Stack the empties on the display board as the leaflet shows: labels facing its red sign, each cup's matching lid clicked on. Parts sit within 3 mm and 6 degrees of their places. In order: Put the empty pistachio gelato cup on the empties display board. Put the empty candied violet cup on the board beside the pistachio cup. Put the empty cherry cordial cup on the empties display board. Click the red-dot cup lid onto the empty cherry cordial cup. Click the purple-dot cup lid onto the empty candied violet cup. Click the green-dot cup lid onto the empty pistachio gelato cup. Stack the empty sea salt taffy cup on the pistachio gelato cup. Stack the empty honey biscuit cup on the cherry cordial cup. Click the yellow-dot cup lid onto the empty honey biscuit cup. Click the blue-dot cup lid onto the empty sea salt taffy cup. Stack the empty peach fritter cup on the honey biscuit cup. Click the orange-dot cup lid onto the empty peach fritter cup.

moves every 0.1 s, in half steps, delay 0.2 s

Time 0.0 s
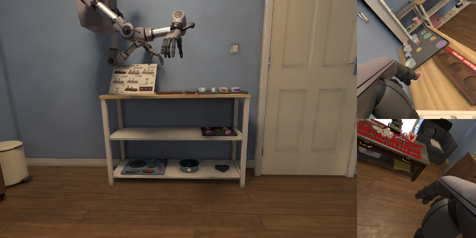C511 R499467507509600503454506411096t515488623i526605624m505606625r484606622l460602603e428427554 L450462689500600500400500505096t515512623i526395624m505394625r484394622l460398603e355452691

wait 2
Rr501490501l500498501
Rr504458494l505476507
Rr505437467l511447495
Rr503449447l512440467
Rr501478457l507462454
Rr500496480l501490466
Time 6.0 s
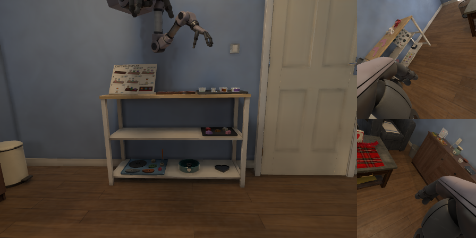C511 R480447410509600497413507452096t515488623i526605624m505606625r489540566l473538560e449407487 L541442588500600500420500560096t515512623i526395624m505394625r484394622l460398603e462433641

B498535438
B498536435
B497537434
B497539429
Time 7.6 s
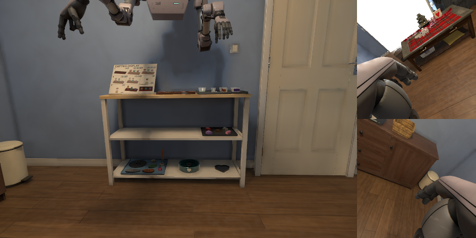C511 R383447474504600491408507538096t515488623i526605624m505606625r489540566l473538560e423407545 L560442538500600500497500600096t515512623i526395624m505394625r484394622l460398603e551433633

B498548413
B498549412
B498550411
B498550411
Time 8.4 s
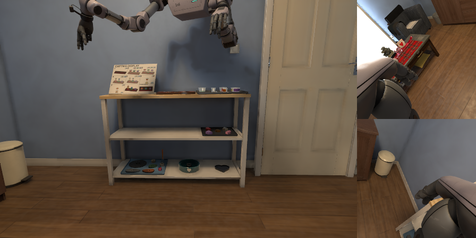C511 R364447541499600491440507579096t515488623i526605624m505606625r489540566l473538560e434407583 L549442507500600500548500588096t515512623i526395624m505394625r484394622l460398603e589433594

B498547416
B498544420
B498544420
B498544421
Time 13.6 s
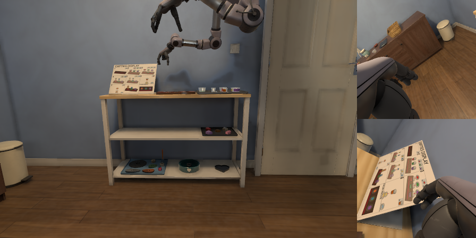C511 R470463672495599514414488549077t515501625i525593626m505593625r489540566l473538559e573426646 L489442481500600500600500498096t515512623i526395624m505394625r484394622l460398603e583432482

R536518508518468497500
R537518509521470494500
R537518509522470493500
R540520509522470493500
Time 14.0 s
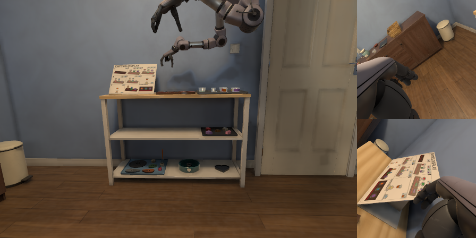C511 R477466674492596527404485525077t515501625i525593626m505593625r489540566l473538559e585421652 L489442481500600500600500498096t515512623i526395624m505394625r484394622l460398603e583432482

R540520509524472491500
R539520508522472490500
R537518509523472489500
R539520510525472487500
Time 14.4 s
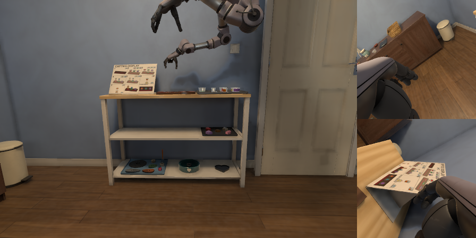C511 R486470677490590542401489501077t515501625i525593626m505593625r489540566l473538559e593416655 L489442481500600500600500498096t515512623i526395624m505394625r484394622l460398603e583432482

R540520509523474486500
R537520509522474485500
R536518511522474485500
R539520510522476482500
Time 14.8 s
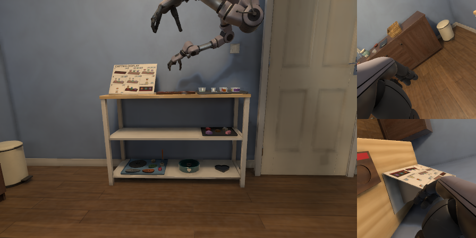C511 R494474679489583555402500480077t515501625i525593626m505593625r489540566l473538559e600412657 L489442481500600500600500498096t515512623i526395624m505394625r484394622l460398603e583433482

R537520509521476479500
R537520509520476478500
R537518509520476478500
R536516511519476479500
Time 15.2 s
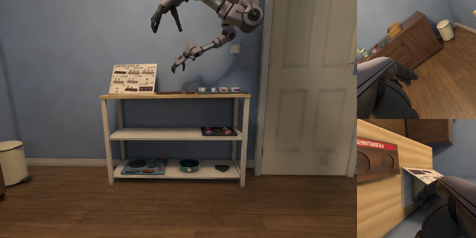C511 R502478682489575566409519463077t515501625i525593626m505593625r489540566l473538559e604409658 L489442481500600500600500498096t515512623i526395624m505394625r484394622l460398603e583433482

R535518509517476475500
R535518509515478474500
R533516508515478474500
R535516509514476472500
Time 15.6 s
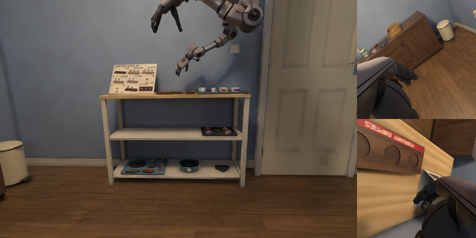C511 R510482684488567573422540452077t515501625i525593626m505593625r489540566l473538559e606406659 L489442481500600500600500498096t515512623i526395624m505394625r484394622l460398603e583433483

R535516509511476472500
R533516511510476471500
R532516509508478473500
R529514510507478471500
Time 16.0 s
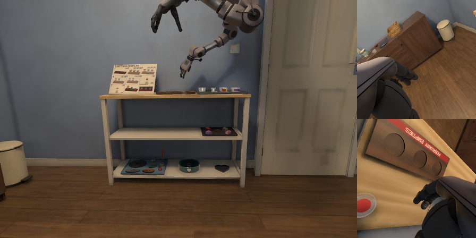C511 R517485686488562578441559444077t515501625i525593626m505593625r489540566l473538559e607405660 L489442481500600500600500498096t515512623i526395624m505394625r484394622l460398603e583433483

R532514509507478468500
R530514511505476470500
R530514508504476471500
R529512510502478470500
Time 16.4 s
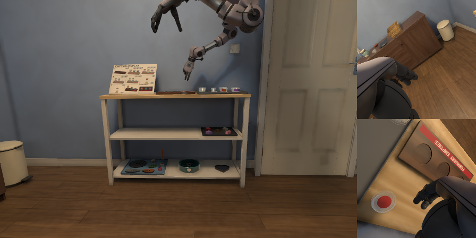C511 R524488688488560579466572440077t515501625i525593626m505593625r489540566l473538559e607404661 L489442481500600500600500498096t515512623i526395624m505394625r484394622l460398603e583433483

R527512508500478470500
R529512510498478469500
R530512511498478469500
R528512511497478468500
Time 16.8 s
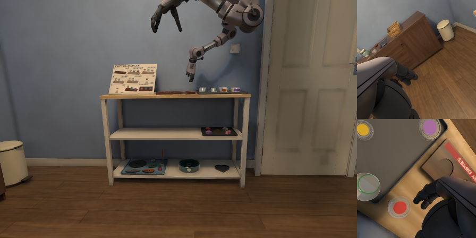C511 R529491690487562578490577437077t515501625i525593626m505593625r489540566l473538559e605404662 L489442481500600500600500498096t515512623i526395624m505394625r484394622l460398603e583433483

R526512510495478469500
R526512510494478471500
R529512510492478469500
R523510510490480472500
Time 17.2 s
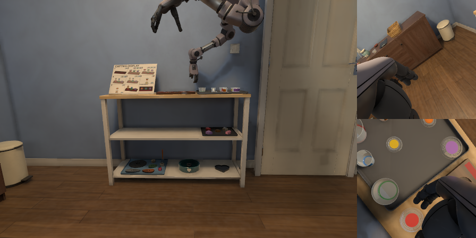C511 R536494692489567574522574436077t515501625i525593626m505593625r489540566l473538559e603405663 L489442481500600500600500498096t515512623i526395624m505394625r484394622l460398603e583433483

R513506506493488483500
hold
R501500499
hold
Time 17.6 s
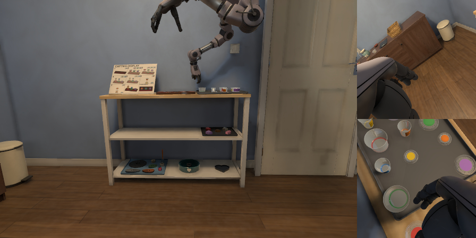C511 R541496694491572569542565437077t515501625i525593626m505593625r489540566l473538559e600407663 L489442481500600500600500498096t515512623i526395624m505394625r484394622l460398603e583433483

R503500500500500497500
R510504504495492488500
R520510507490484478500
R525510511488480471500
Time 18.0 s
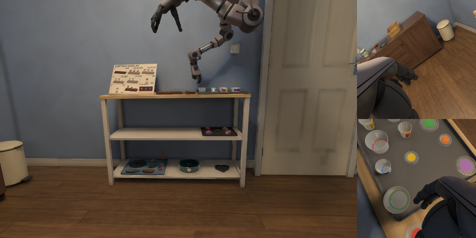C511 R541496694492573568543564437077t515501625i525593626m505593625r489540566l473538559e600407663 L489442481500600500600500498096t515512623i526395624m505394625r484394622l460398603e583433483

R525510511487478470500
R523510510485480471500
R525512508483482471500
R523512510480482471500
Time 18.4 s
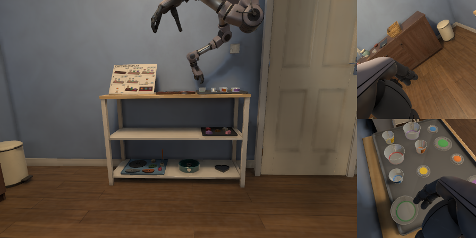C511 R547499696498580560565547440077t515501625i525593626m505593625r489540566l473538559e596410661 L489442481500600500600500498096t515512623i526395624m505394625r484394622l460398603e583433483

R522510511481482473500
R522510511481484473500
R522514509480484471500
R519518509480484474500
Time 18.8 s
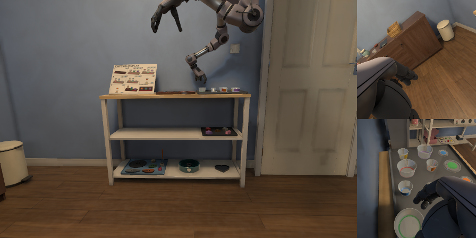C511 R552501697508587548580524445077t515501625i525593626m505593625r489540566l473538559e590414659 L489442481500600500600500498096t515512623i526395624m505394625r484394622l460398603e583433483

R515522508483486477500
R507516504489490485500
hold
hold
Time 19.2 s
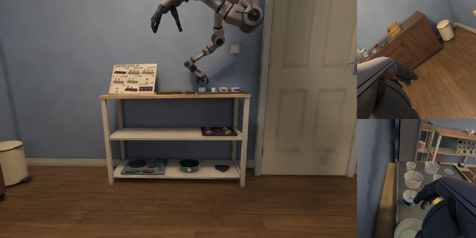C511 R556505699519591537588501452077t515501625i525593626m505593625r489540566l473538559e581419655 L489442481500600500600500498096t515512623i526395624m505394625r484394622l460398603e583433483

hold
R497526500503502500500
R496552499
R494554495501500501500
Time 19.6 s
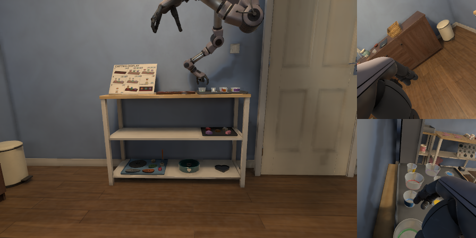C511 R556506699520591537588500453077t515501625i525593626m505593625r489540566l473538559e579421654 L489442481500600500600500498096t515512623i526395624m505394625r484394622l460398603e583433483

R499540499
R501526501
R499514499
R499506499
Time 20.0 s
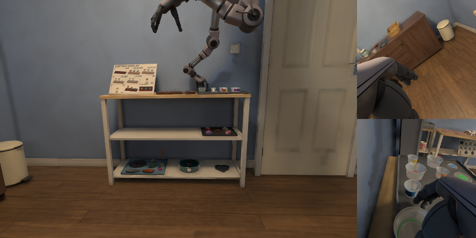C511 R556516699520591538588500453077t515501625i525593626m505593625r489540566l473538559e569425648 L489442481500600500600500498096t515512623i526395624m505394625r484394622l460398603e583433483

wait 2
Ri500499500m500498500
Rt500503500i500495500m500495500
Rm500495500
Rt500503500i500495500m500495500
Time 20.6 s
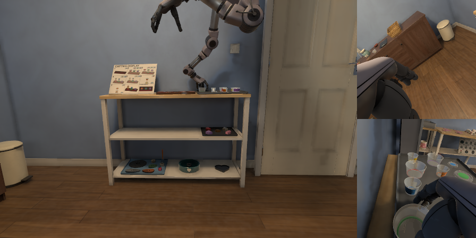C511 R556518698520590538588501453076t515501625i525592625m505592625r489540566l473538559e567425647 L489442481500600500600500498096t515512623i526395624m505394625r484394622l460398603e583433483

Rt500503500i500495500m500495500
Rt500503500i500495500m500495500
Rt500503500i500495500m500495500
Rt500503500i500495500m500495500
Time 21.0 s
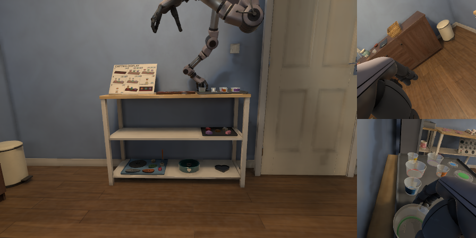C511 R556518698520590538588501453065t515505625i524585625m505585625r489540566l473538559e567425647 L489442481500600500600500498096t515512623i526395624m505394625r484394622l460398603e583433483

Rt500503500i500495500m500495500
Rt500504500i500495500m500495500
Rt500502500i500499500m500499500
Rt500504500r500501498l500500498
Rr500500497
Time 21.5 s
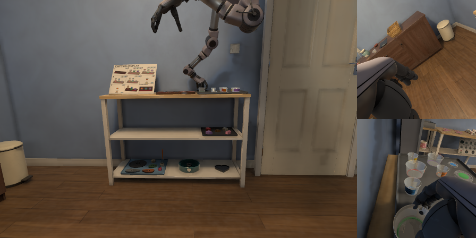C511 R556518698520590538588501453058t515507625i523580626m505579626r489540566l473538559e567425647 L489442481500600500600500498096t515512623i526395624m505394625r484394622l460398603e583433483

R500498500t500505500i500498500m500498500r500500497l500500497
R499490501i500497500r500500497
R494470498500502500500
R485452490500506500500m500497499r500501498l500501499
R459456471500510500500
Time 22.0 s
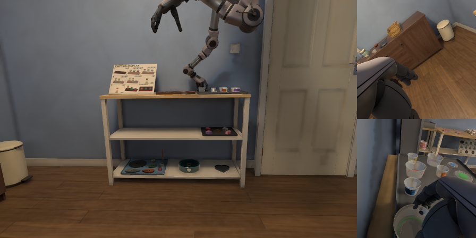C511 R556517698520590538588501453057t515508625i524580626m505580626r489540563l473538556e568425648 L489442481500600500600500498096t515512623i526395624m505394625r484394622l460398603e583433483

R430468452500516500500
R414482440500526500500
R417492446500532500500
R428498452499536499500
